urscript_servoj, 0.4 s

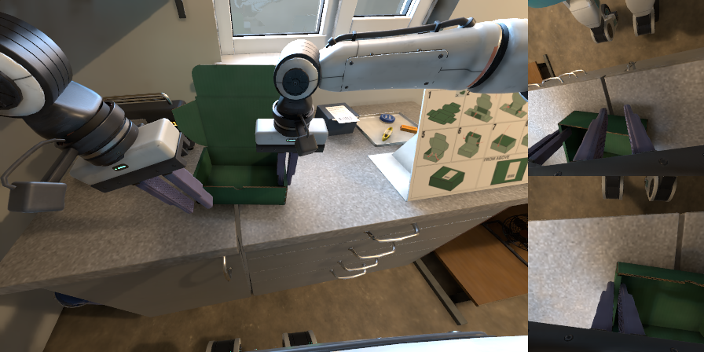R joints 109 25 -103 101 100 -82 79, 456 -84 64, 10 -2 -99, 10 99 -1, 8. L joints 111 51 -92 129 106 -74 79, 360 104 118, 13 -31 -94, 0 95 -31, 30. Torso joints 310. Base. Head -5 47. Camera 149 -7 409, 68 -6 -73, -8 -100 0
servoj([1.9070, 0.4440, -1.8007, 1.7695, 1.7482, -1.4299, 1.3859]) # right
rq_move(238) # right
servoj([1.9433, 0.8963, -1.6101, 2.2460, 1.8491, -1.2893, 1.3862]) # left
rq_move(195) # left
set_torso([0.310])
set_base([0.000, 0.000, 0.0000])
set_head([-0.0820, 0.8196])

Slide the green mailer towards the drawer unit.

servoj([1.8950, 0.5535, -1.8052, 1.8135, 1.7277, -1.4347, 1.2330]) # right
rq_move(255) # right
servoj([1.9439, 0.8928, -1.6100, 2.2429, 1.8504, -1.2903, 1.3863]) # left
set_base([0.000, 0.000, 0.0004])
